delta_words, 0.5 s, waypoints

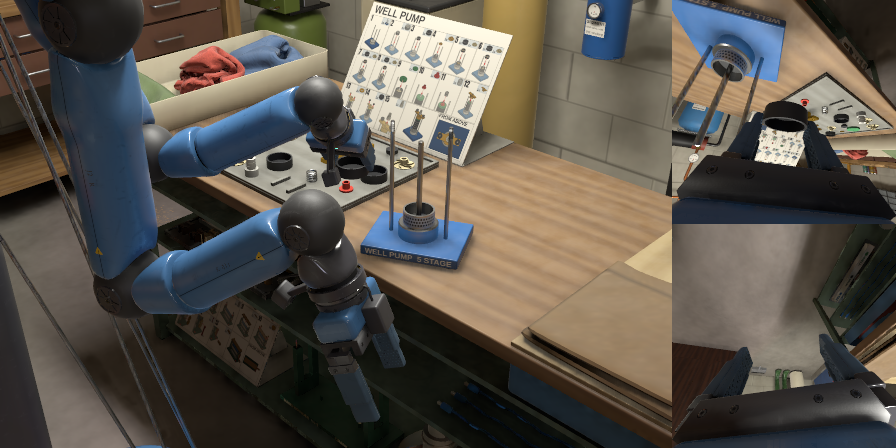R 39 660 783, 34 93 -13, 35 0 94, 94. L 16 617 1335, 23 73 65, -95 1 33, 57. Base. Camera 794, -1 49 87, 100 2 0

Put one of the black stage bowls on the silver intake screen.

R right 0 L right 88 up 64 near 39 tipnear 1 cw 1 tipleft 1 close 5 B500500500
